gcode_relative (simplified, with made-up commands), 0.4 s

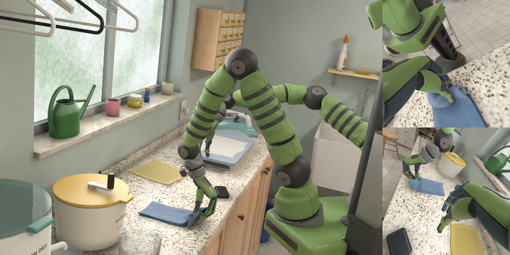R 508 343 176, -1 3 -100, -33 94 3, 36, tips 15 15 147, 23 67 143, 6 67 144. L 249 471 38, 10 12 -99, 65 74 16, 12, tips 15 -17 147, 24 -43 143, 6 -44 144. Camera -1034 1167 792, 86 -42 -28, -41 -91 11

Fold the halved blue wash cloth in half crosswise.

T1 G91 G1 X0.0 Y0.1 Z0.0
T2 G91 G1 X25.6 Y34.2 Z38.3 A0.0 B0.0 C-0.6 S0.1
T2 M100 (thumb) 0.0 -0.9 -0.1
T2 M100 (index) -0.5 1.2 0.3
T2 M100 (middle) -0.1 1.1 0.0
